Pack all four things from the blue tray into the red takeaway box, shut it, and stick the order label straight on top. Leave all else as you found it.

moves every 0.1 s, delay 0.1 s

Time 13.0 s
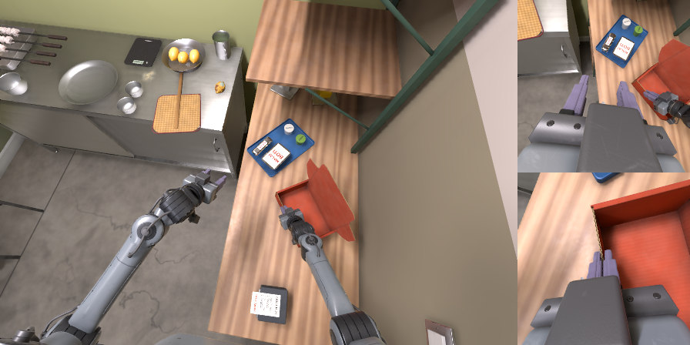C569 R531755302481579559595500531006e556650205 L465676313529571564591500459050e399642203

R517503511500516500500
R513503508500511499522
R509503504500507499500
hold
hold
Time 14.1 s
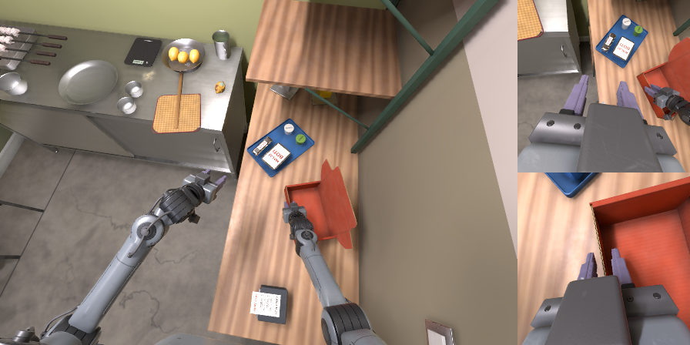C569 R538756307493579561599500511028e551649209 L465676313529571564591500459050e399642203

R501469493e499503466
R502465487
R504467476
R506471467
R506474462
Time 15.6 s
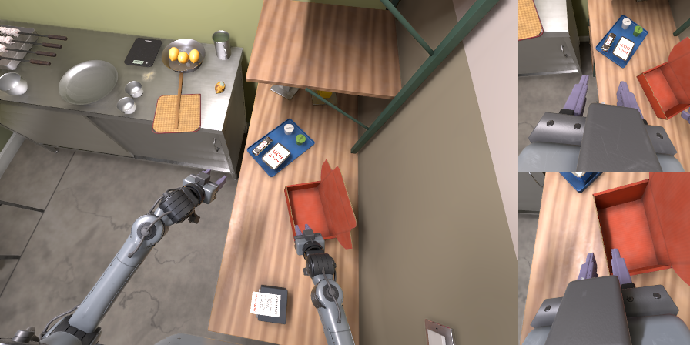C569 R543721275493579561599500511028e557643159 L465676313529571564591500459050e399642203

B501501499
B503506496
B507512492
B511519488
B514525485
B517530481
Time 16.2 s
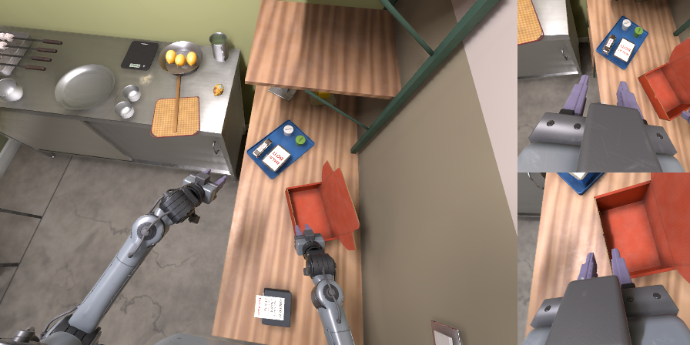C569 R541722278494579561599500511028e555644160 L463677316529571564591500459050e398643204

B521536477
R500500501 B524541473
B527545470
B530549468
B532552466
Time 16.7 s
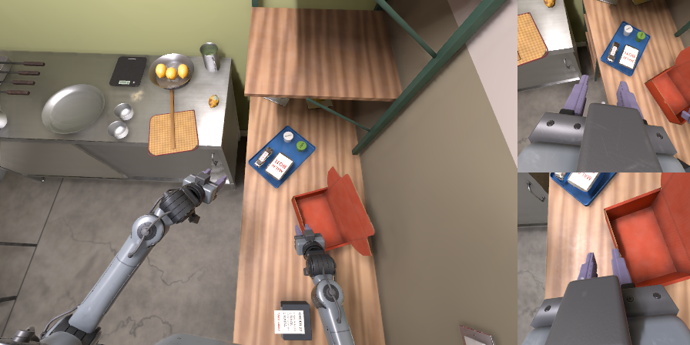C569 R540722279494579561600500509028e555644161 L463678318529571564591500458050e398643206

B533555464
B534558463
B536559462
B537560461
B537561460
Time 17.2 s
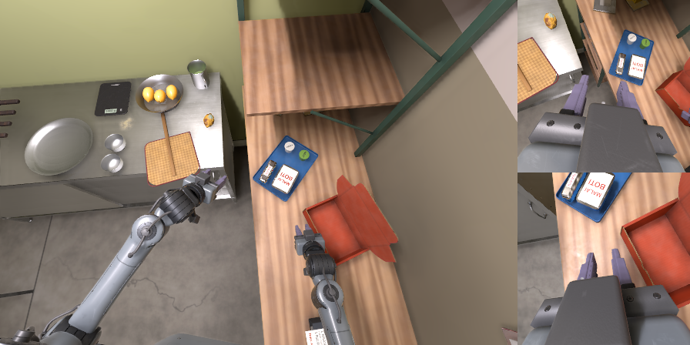C569 R540722283494579561600500510028e556644165 L463678322529571564591500459050e399643209

B537561460
B536559461
B535557462
B533555464
B531553466
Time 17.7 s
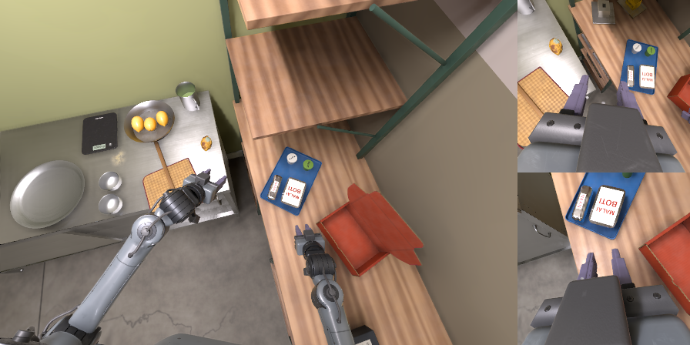C569 R539720279494579561600500509028e554643160 L461676318530571564591500458050e396642205

B530550468
B527545470
B524541473
B521536477
B519531480
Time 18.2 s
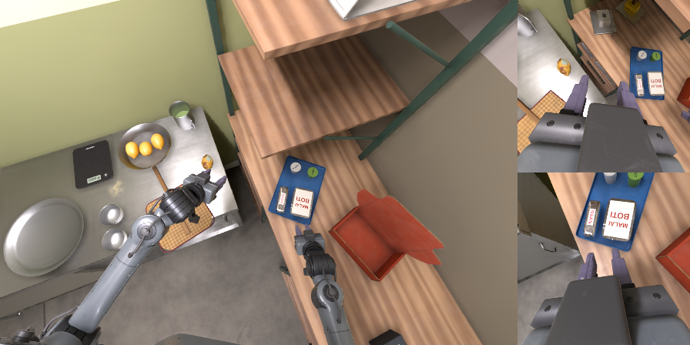C568 R541722280494579561600500509028e555644162 L463677319529571564591500458050e398643208

B515525484
B511519487
B507513491
B504507496
hold
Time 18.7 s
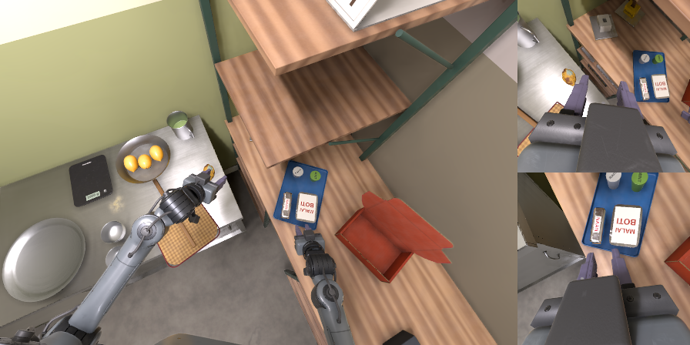C569 R543722278494579561599500511028e557644160 L465677316529571564591500459050e400643205

hold
hold
hold
hold
R500502500 L500502500
R500506500e500506500 L500506500e500506500
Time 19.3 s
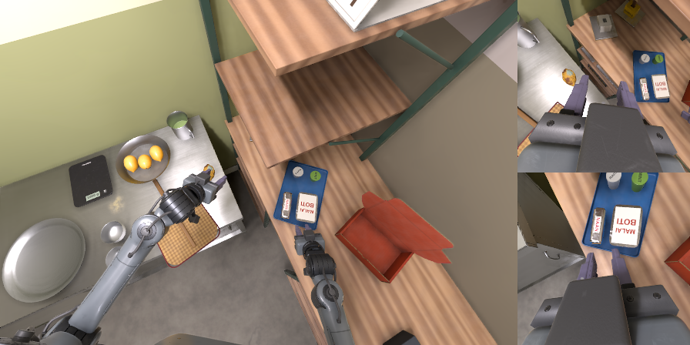C569 R544722277494579561599500511028e557644160 L466677315529571564591500459050e400643205

R500512500e500513500 L500512500e500513500
R500518500e500518500 L500518500e500519500
R500523500e500521501 L500523500e500520500
R500525500e500521501 L500525500e500521499
R500524500e500521501 L500524500e500520499
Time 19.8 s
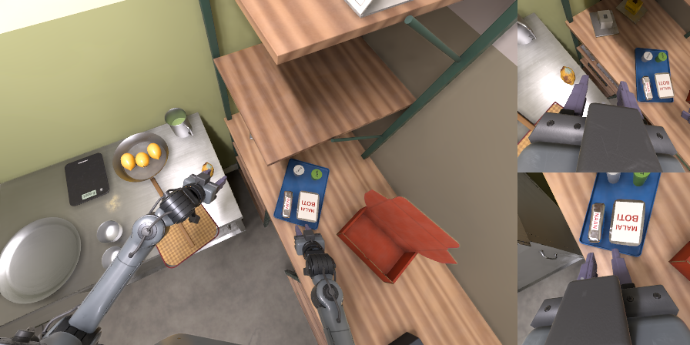C569 R544725277493579561599500511028e558646161 L466680315528571565592500460050e401645204

R500521500e500520500 L500521500e500520500
R500520500e500520500 L500520500e500520500
R500518500e500520499 L500518500e500520500
R500518500e500520499 L500519500e500520500
R500520500e500520500 L500521500e500520500
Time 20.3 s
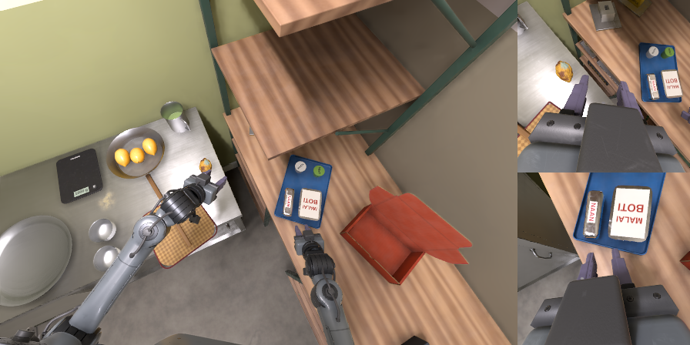C569 R543725276494579561599500510028e555645160 L465680315529571564591500459050e399644205

R500521500e500520500 L500521500e500520500
R500520500e500520500 L500520500e500520500
R500519500e500520500 L500518500e500520500
R500519500e500520500 L500519500e500520500
R500518500e500520499 L500518500e500520500
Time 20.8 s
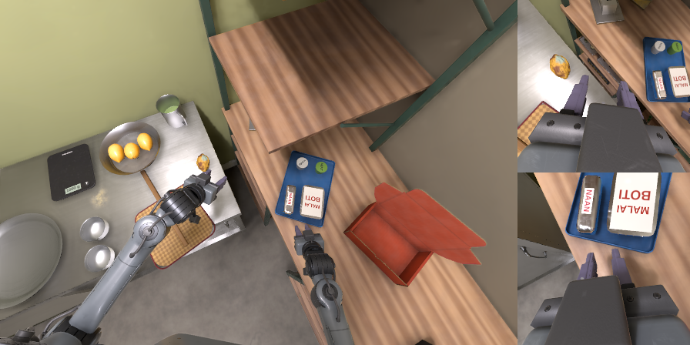C569 R543722273494579561599500511028e556643157 L465677311529571564591500459050e399641201

R500515500e500519498 L500515500e500520501
R500509500e500513498 L500508500e500514501
hold
R500500500
L500501500
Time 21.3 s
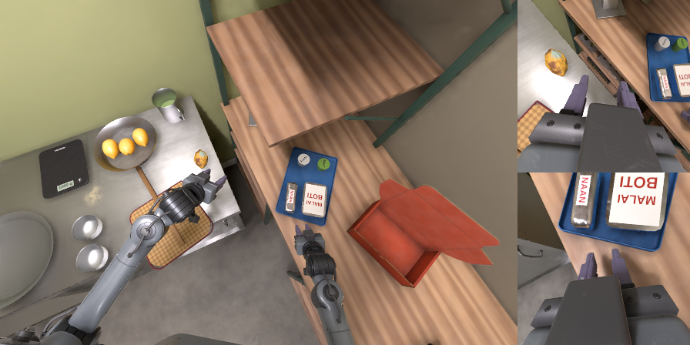C569 R545722280494579561599500510028e557644163 L467677318529571564591500459050e401643209

hold
hold
R496494511499503500527
R491488523499506500500
R486484535499509500500
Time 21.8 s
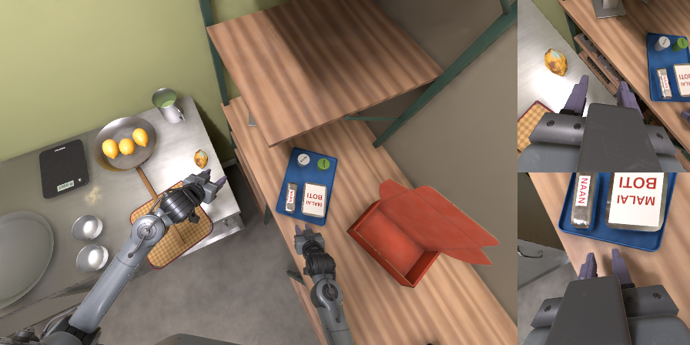C569 R545721281495579561600500509028e556644164 L467677318529571564591500459050e400643209

R486484540498511500500
R486486544497512500500
R488488544498512500500
R491492537498510500500
R495496527498507500500
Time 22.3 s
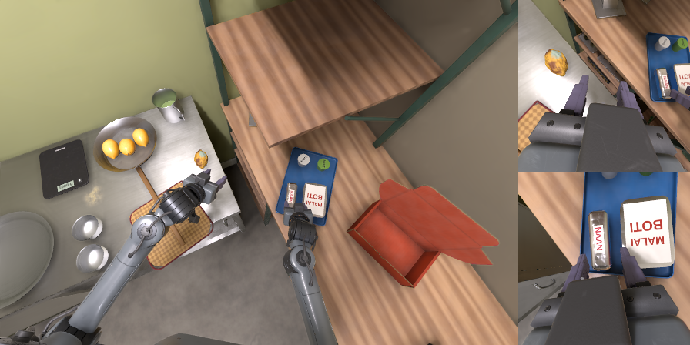C569 R537713303507581558599500488055e544649185 L467677318529571564591500459050e401643209

R497499514
hold
hold
hold
R502510501500500500506
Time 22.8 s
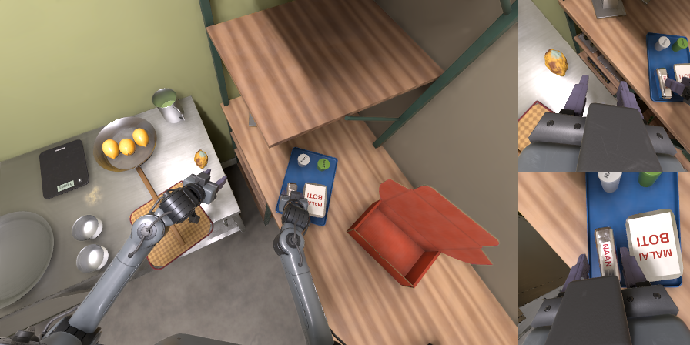C569 R536712311510582556598500482055e541650194 L467677318529571564591500459050e401643209

R503520501
R502524502
R501523503501500500497
R501520504
R500517503500500500500
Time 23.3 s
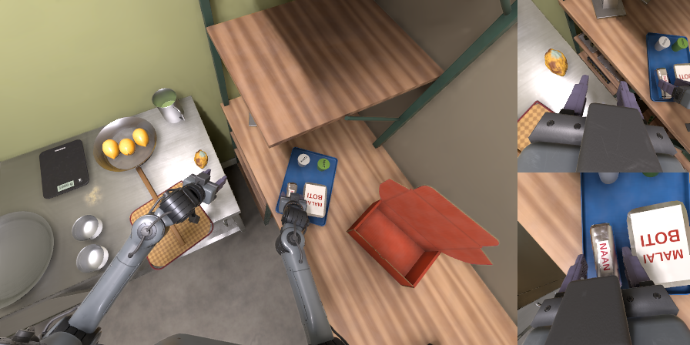C569 R537721312510582557598500482061e541650196 L467677318529571564591500459050e401643209

R500510502
R500503500500500500497
hold
R501501499500500500497
hold
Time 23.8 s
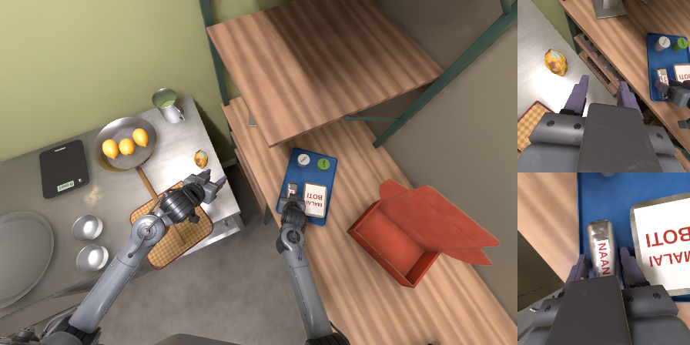C569 R537726312510582557598500482054e541650198 L467677318529571564591500459050e401643209

R500500501500500500497
hold
R500500500500500500497
R500500499
R500500499500500500497
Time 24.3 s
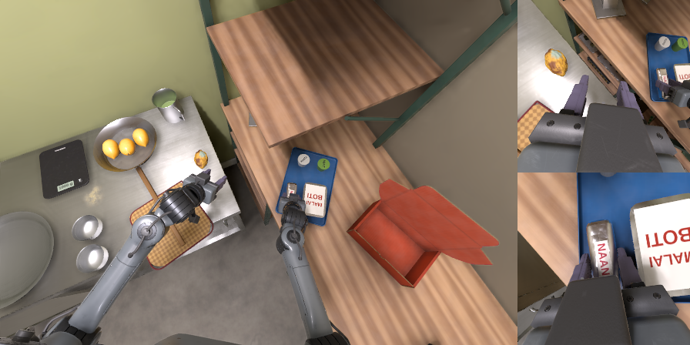C569 R537726313510582557598500482046e541650199 L467677318529571564591500459050e401643209

hold
hold
R500500500500500500497
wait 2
R500487500
R501473500
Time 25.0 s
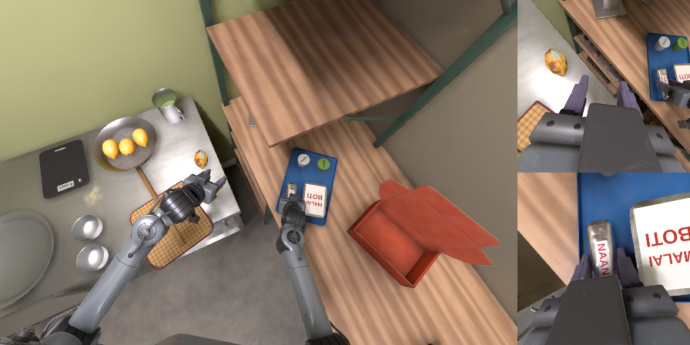C569 R537726312510582557598500482044e541650198 L467677318529571564591500459050e401643209

R504463499500501500500
R511460495500502500500
R524466488500504500500
R537475481500507500500
R544484477500508500500
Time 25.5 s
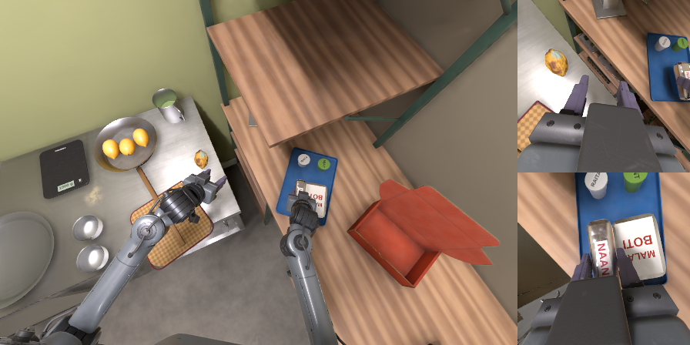C569 R545707308513582556597500477044e543650192 L467677318529571564591500459050e401643209

R546488477500508500500
R547491476500508499500
R547494476501508499500
R547496476501508500500
R547496476500508500500
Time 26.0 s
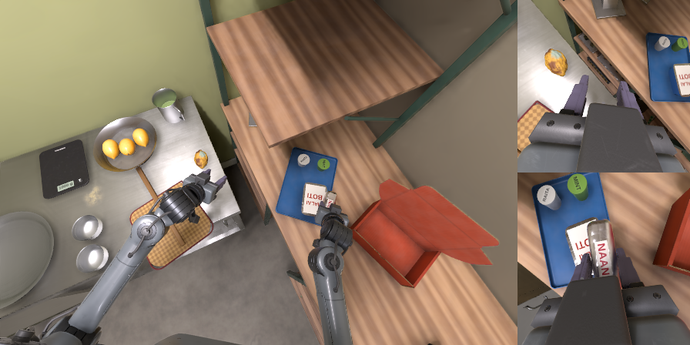C569 R570702295521582553593500463044e549649179 L467677318529571564591500459050e401643209

R547495476500508500500
R546496475500508500500
R546497475500508499500
R547496475500508499500
R547496476500508500500
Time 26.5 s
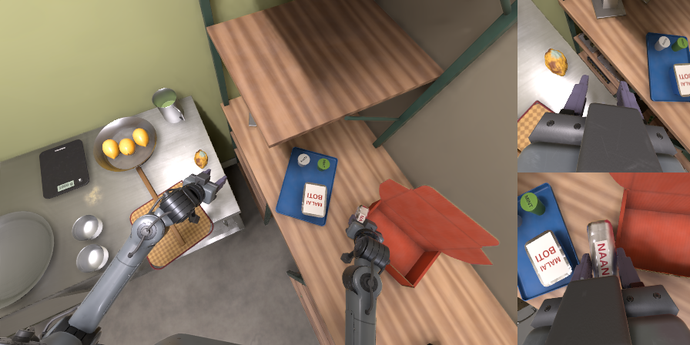C569 R596700281529582549586500449044e551646170 L467677318529571564591500459050e401643209

R547496475500508500500
R547497475500508500500
R546497475501508500500
R546499475501508500500
R547502475500508499500
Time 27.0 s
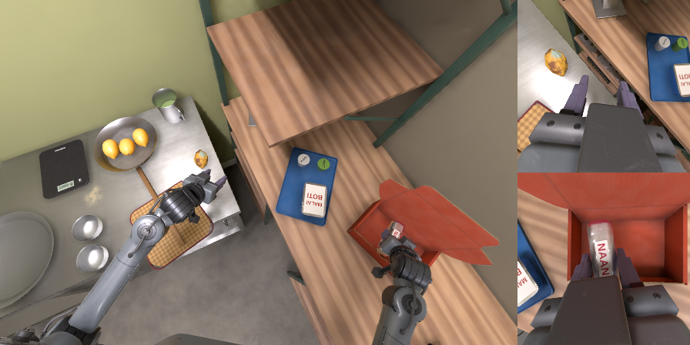C569 R621699267536582545577500437044e551646168 L467677318529571564591500459050e401643209

R547504476500508499500
R544506477500508500500
R536507480500507500500
R526506486500505500500
R513504492
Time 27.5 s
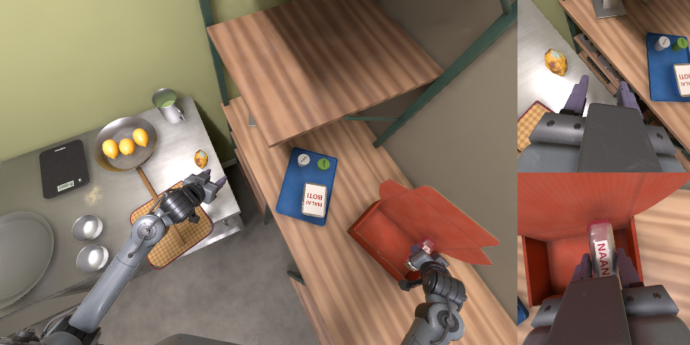C569 R644702255542582539568500427044e556647171 L467677318529571564591500459050e401643209

R504500498
hold
R500499501
R500502500
R500512500
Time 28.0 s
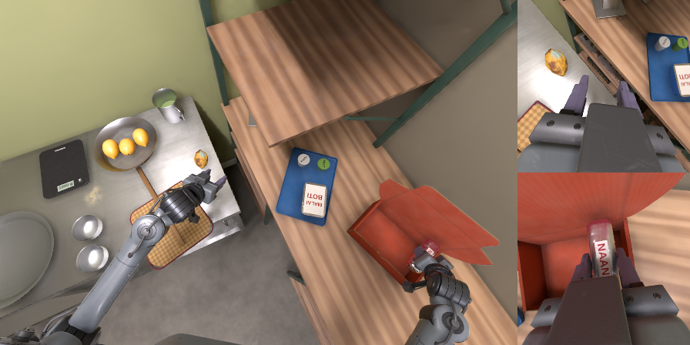C569 R646703254543582539567500426044e558647172 L467677318529571564591500459050e401643209

R500523500
R500531500
R500534500
R500531499
R500527499
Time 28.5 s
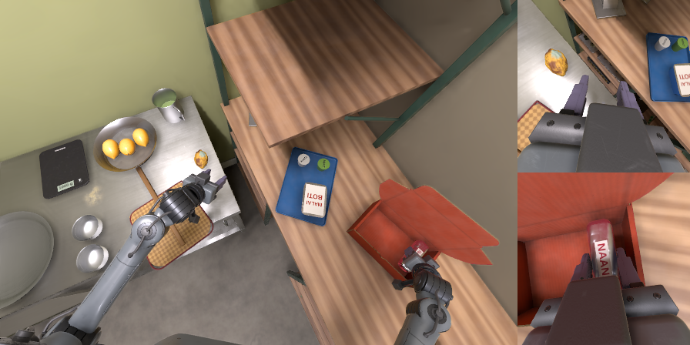C569 R646718254543582539567500426044e560648173 L467677318529571564591500459050e401643209

R500520500
R500514500500500500508
R500507500
R500502500
hold
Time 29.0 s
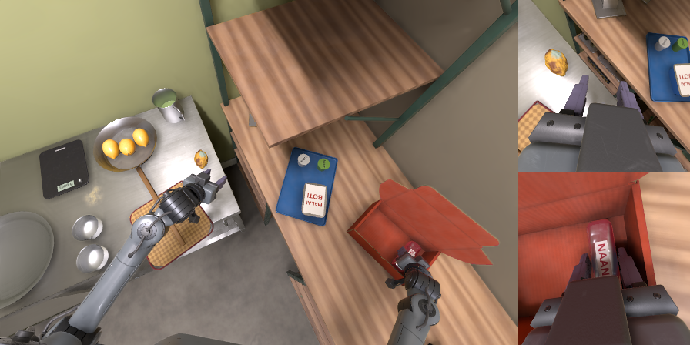C569 R646726254543582539567500426052e561649175 L467677318529571564591500459050e401643209

hold
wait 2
R499487499
R499472499
R499461499
R497458502500500500517
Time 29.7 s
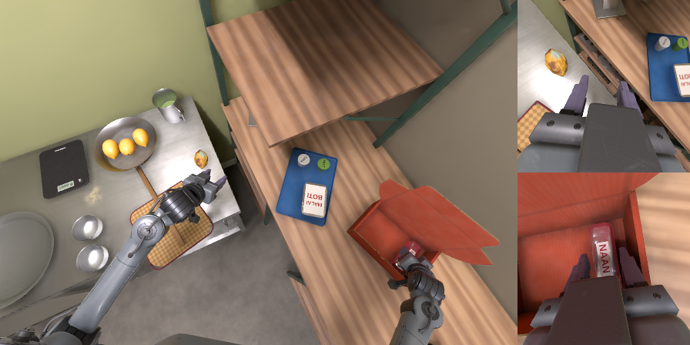C569 R646720254543582539567500426052e560648173 L467677318529571564591500459050e401643209

R488465514
R478475527500498500500
R472487537500497500500
R469495540499497500500
R468499541499498500500
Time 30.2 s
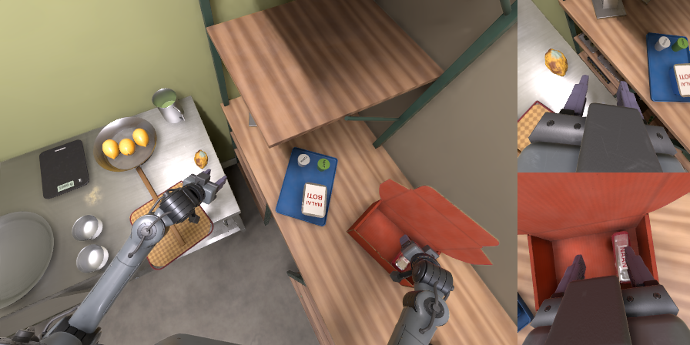C569 R637704264542582540569500428069e557648174 L467677318529571564591500459050e401643209

R468500542500498501500
R469500542500497501500
R469500542500497500500
R469501541500497500500
R468502541500497500500
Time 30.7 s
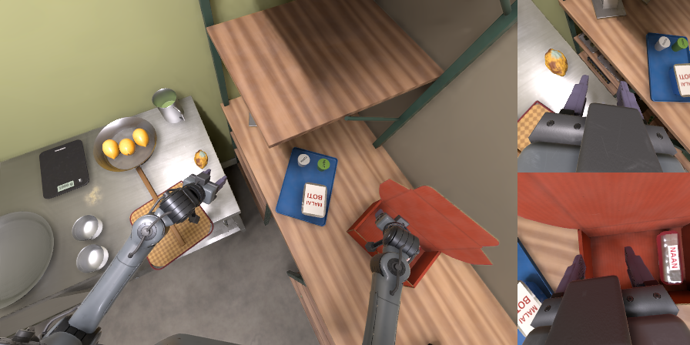C569 R620704287539582541572500431069e561650183 L467677318529571564591500459050e401643209

R469503541499497500500
R469504541499497501500
R469504542
R468505542500498500500
R468505542500497500500
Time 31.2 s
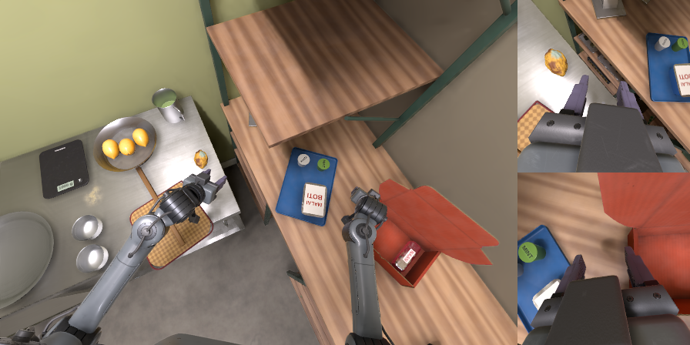C569 R603706310537583542576500435069e564652201 L467677318529571564591500459050e400643209

R469505541500497501500
R469505541500497501500
R469505541500497500500
R468505541499497500500
R470504539499497501500
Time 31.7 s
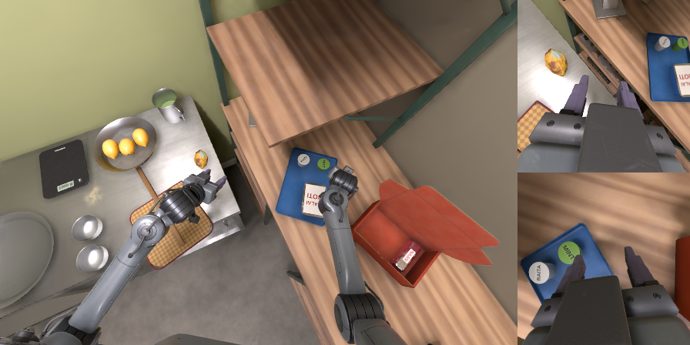C569 R586709333534583544579500439069e560649223 L467677318529571564591500459050e401643209

R475503532500498501500
R482503523500498500500
R490502512
hold
hold
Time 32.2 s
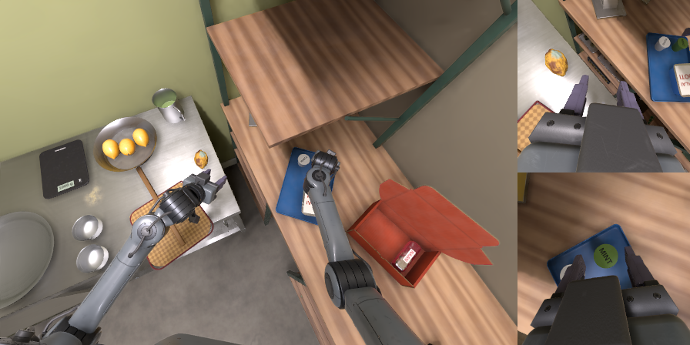C569 R574711348532584544581499442069e555642239 L467677318529571564591500459050e401643209

hold
R502510502
R503520503
R503523504
R502523504500500501497
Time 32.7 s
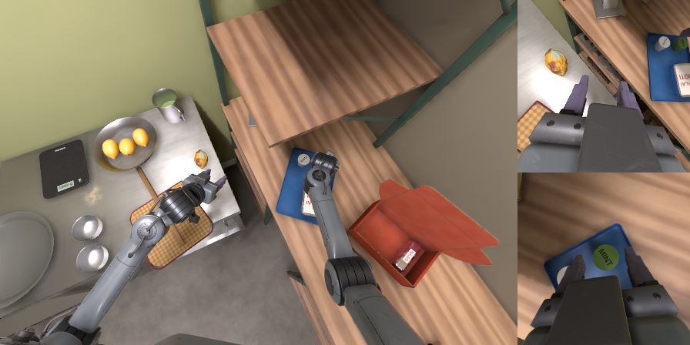C569 R575715349532584544581499442069e555641241 L467677318529571564591500459050e401643209

R502520503
R502517502
R501510501
R500503500501500500497
hold
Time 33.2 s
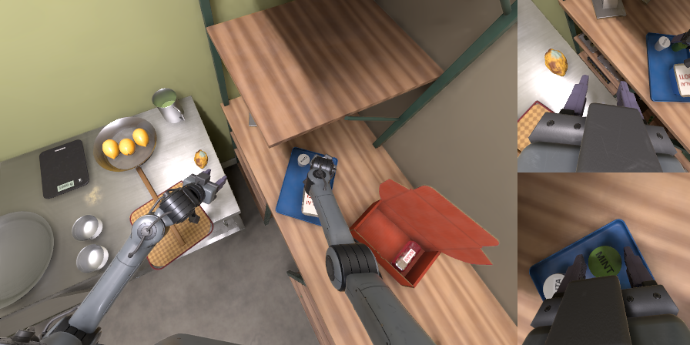C569 R576725350532584544581500442066e555636248 L467677318529571564591500459050e401643209

R500501499500500500497
hold
R500499501500500500497
hold
R500500500500500500497
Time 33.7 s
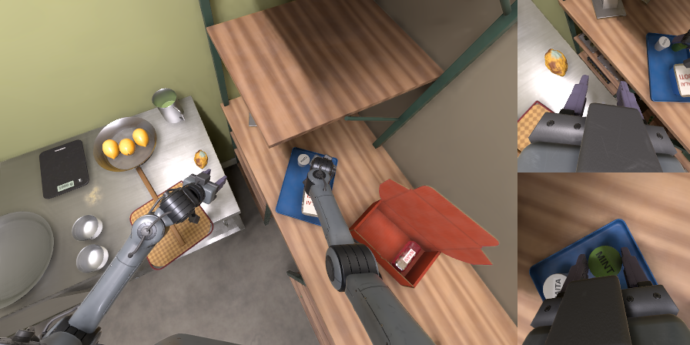C569 R576725350532584545581500442057e555637247 L467677318529571564591500459050e400643209

hold
R500500500500500500497
hold
R500498500500500500497
R500486500
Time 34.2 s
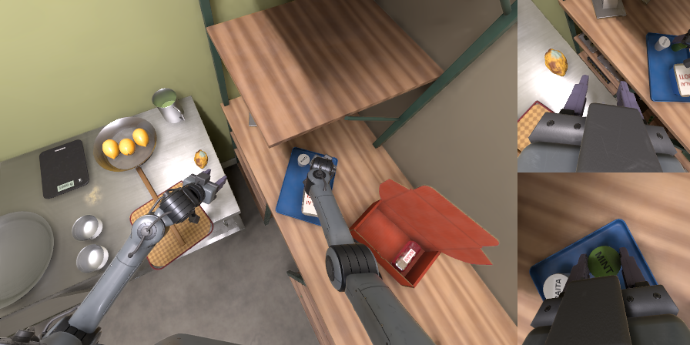C569 R576725350532584545581500442052e555637247 L467677318529571564591500459050e401643209

R501473499
R505465494
R510464485500501499500
R517474471500503499500
R524487460500504500500e515518459
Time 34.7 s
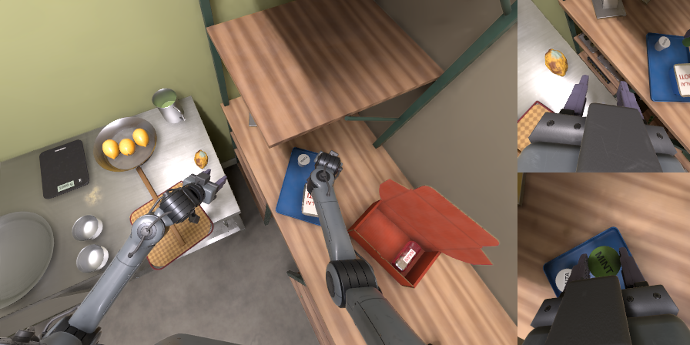C569 R578711347532584545581500441051e556643237 L467677318529571564591500459050e401643209

R528493454499504500500
R529493453500504500500
R529493454500505500500
R529494454500505500500
R532494457500504500500
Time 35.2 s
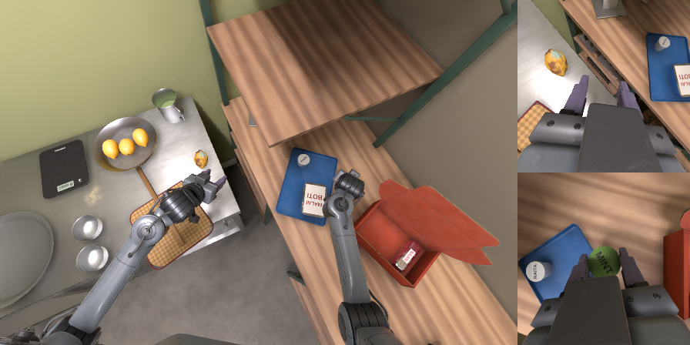C569 R592705323535584542576500435051e563651213 L467677318529571564591500459050e401643209

R535495459500504500500
R539495463500504499500
R542496467500504499500
R546497471500504500500
R546499475500504500500
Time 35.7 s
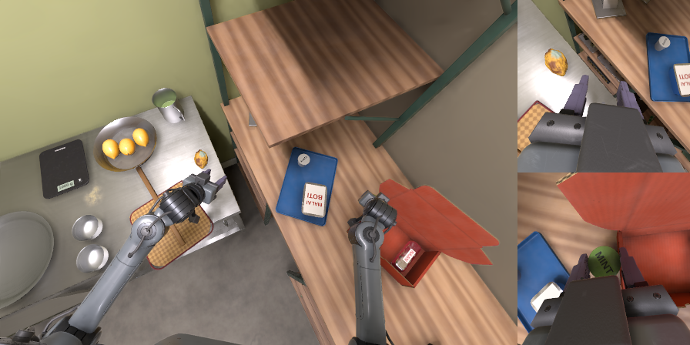C569 R612702301539584539571500430051e565652195 L467677318529571564591500459050e401643209

R538499481500504500500
R528499486500503500500
R515499493
hold
R500500500
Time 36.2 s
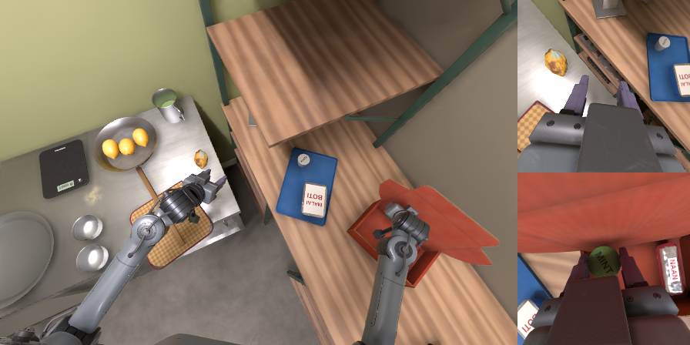C569 R630701292540584537567500426051e564652193 L467677318529571564591500459050e400643209

hold
R500502500
R500513500
R500524500
R499532500
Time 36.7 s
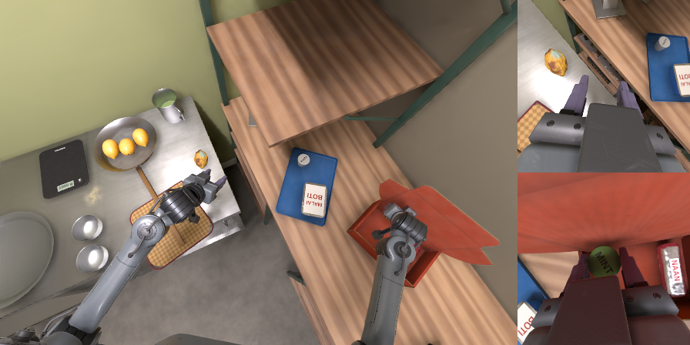C569 R630705292541584537567500426051e563652193 L467677318529571564591500459050e400643209

R499534500
R500531500
R500527500
R500521500
R500515500500500500509
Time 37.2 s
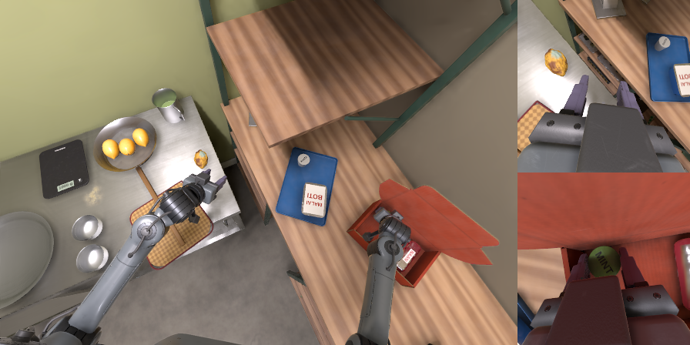C569 R630722291541584537567500426051e563652196 L467677318529571564591500459050e401643209

R500508500
hold
hold
hold
hold
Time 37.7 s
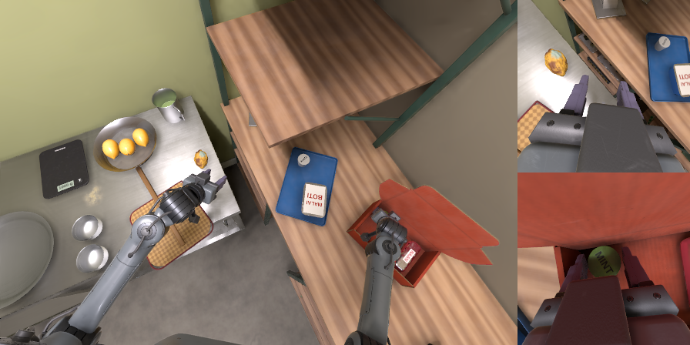C569 R630725292541584537567500426060e563652198 L467677318529571564591500459050e401643209

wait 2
R499486500
R499472499
R499462499
R496458502500499500507
R484465512500495500500
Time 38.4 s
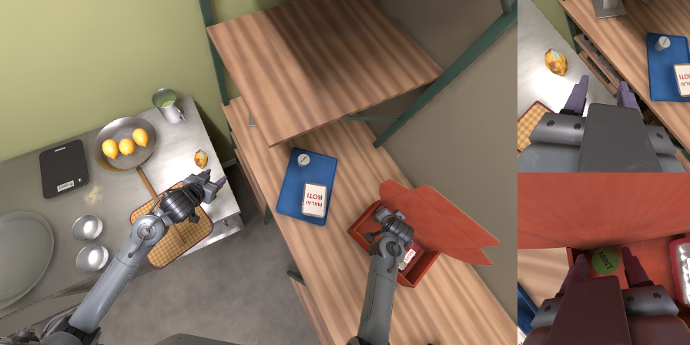C569 R630715291541584537567500426060e562652194 L467677318529571564591500459050e401643209

R471478523500491500500
R463492530499488500500
R460501534500486500500
R459504535500485500500
R459504534500486500500
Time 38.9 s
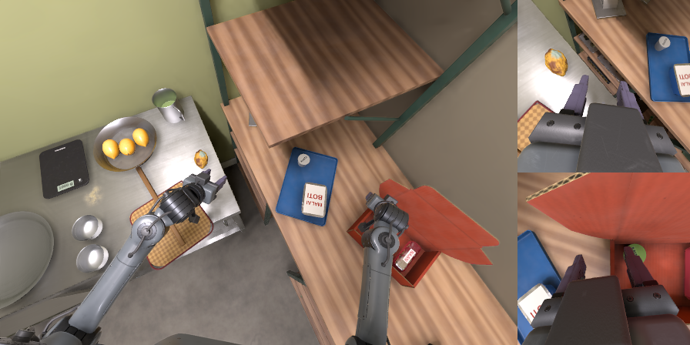C569 R614704304534584543579500439067e562652196 L467677318529571564591500459050e401643209

R459504534500486500500
R459504534500486500500
R458504534500485501500
R458504534500485501500
R458504533500486500500
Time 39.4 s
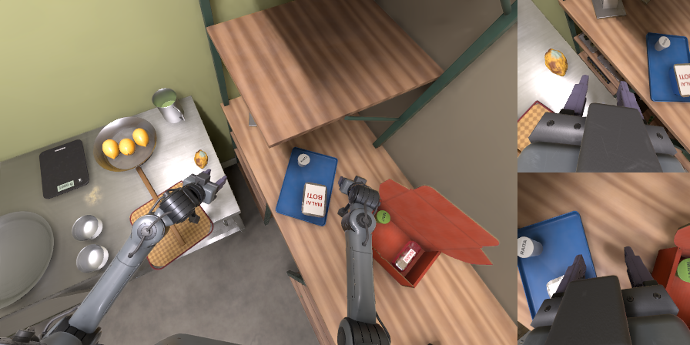C569 R591707323520584550593500463067e561651207 L467677318529571564591500459050e401643209

R458504533500486500500
R459504533500486500500
R459503534501486500500
R459503533500486501500
R460504531500486501500
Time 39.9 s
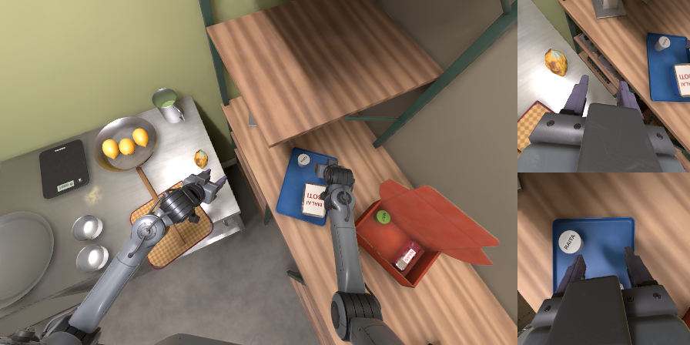C569 R568709341507584554599499489067e558649222 L467677318529571564591500459050e401643209

R467503526500489500500
R476502518500492500500
R487501509500495500500
hold
hold
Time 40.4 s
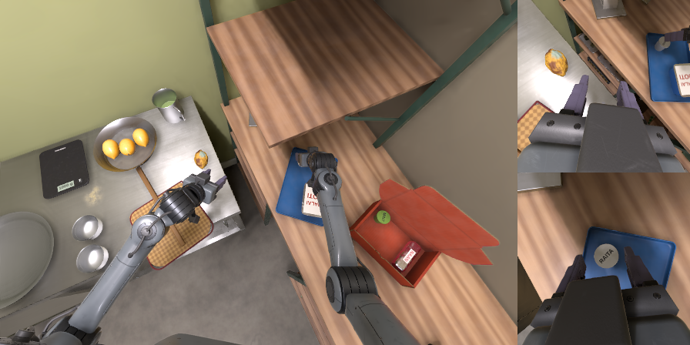C569 R553711354496584554600499508067e556644236 L467677318529571564591500459050e401643209

hold
R501510502
R501520504
R501523505
R500522504500500500497
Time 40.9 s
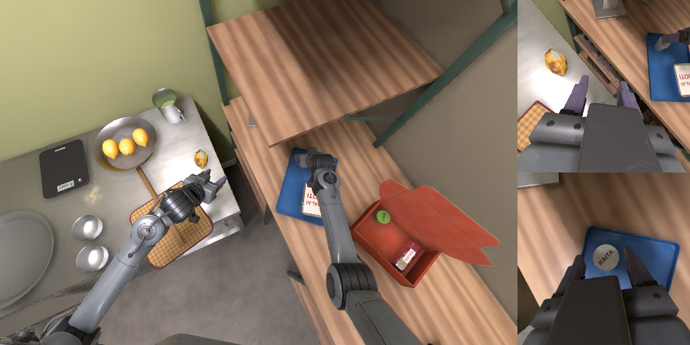C569 R553715354496584554600500508067e556642238 L467677318529571564591500459050e401643209

R499521503
R499518502
R500510502
R501503501500500500497
hold
